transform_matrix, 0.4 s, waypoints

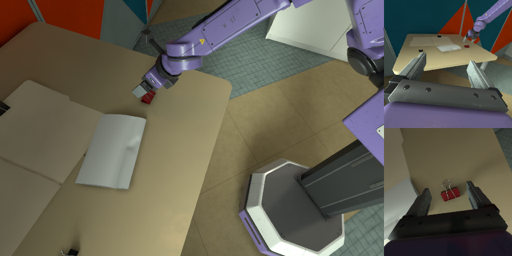R 569 -526 69, 33 -47 -82, -83 -56 -1, 80. L 512 109 188, 42 -90 -7, -90 -42 -10, 94. Camera 699 -75 581, -31 -42 -85, -89 45 10
right matrix: 0.459 -0.827 0.326 0.569 -0.679 -0.563 -0.471 -0.526 0.573 -0.005 -0.820 0.069; gripper: 0.080
left matrix: -0.056 -0.904 0.424 0.512 -0.104 -0.417 -0.903 0.109 0.993 -0.095 -0.070 0.188; gripper: 0.094

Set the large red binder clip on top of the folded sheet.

right matrix: 0.537 -0.753 0.379 0.566 -0.620 -0.658 -0.428 -0.523 0.572 -0.005 -0.820 0.046
left matrix: -0.057 -0.904 0.424 0.512 -0.104 -0.417 -0.903 0.109 0.993 -0.095 -0.070 0.188
